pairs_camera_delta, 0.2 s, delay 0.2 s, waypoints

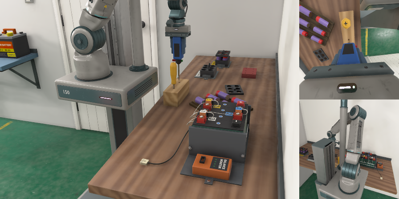R 137 -231 1395, 6 92 39, -91 -11 39, 42. Base. Camera 583, -6 -91 -40

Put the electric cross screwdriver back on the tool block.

position x=+3 y=+16 z=+10 rotation rx=-0.1 ry=+0.2 rz=+0.4 grip=-10 | base forward=+1 left=+0 turn_left=+0.0
